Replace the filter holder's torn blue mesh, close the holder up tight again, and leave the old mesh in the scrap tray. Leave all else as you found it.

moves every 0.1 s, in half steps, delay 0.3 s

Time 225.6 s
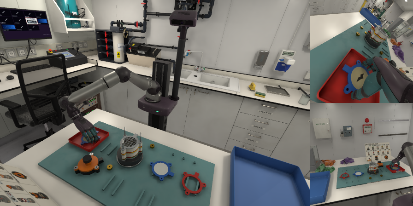C528 R410657426501600499590499457088t515496625i521599626m504599625r487594622l473593608e453573476

Rt500496499i500502499m500502500
hold
Rt500496499
Rt500496499
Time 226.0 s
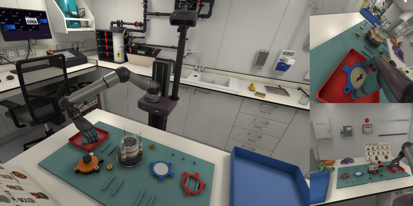C528 R410657426501600499590498457091t515495625i521600626m504603625r487599622l473594607e453573476

Rm500501501
R500496504
R500480504
R501448504
R501404502r500504500l499506497e515468511
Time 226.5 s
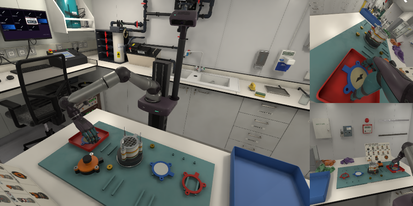C528 R410657426501600499590498457095t515494625i521602625m504604625r487599622l473594607e453573476

R503368501i500501500r500505500l499507497e520458518
R506344500500502500500r500505500l499507497e521456522
R522338492500508500500t500499500i500501500m500499500l499506497
R549344482500520500500i500501500r500501499
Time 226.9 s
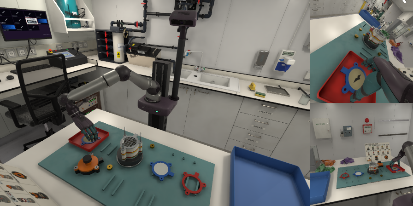C528 R410650426502600499590498457096t515491624i521602625m504605626r487600622l473595607e454571477

R585368466500536500500r500501499l500502499
R618404449500550500500
R642438440500560500500t500499500m500501500l500501499e630410534
R654462433500566500500e639418540
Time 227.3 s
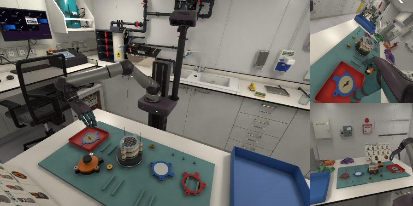C528 R413625425501600498588498453096t515490624i521604625m504605626r487604622l472602604e459562482

R658476432500570500500
R660480431500570500500
R659482434500570500500i500501500r500501500
R659482434500570500500l499504498
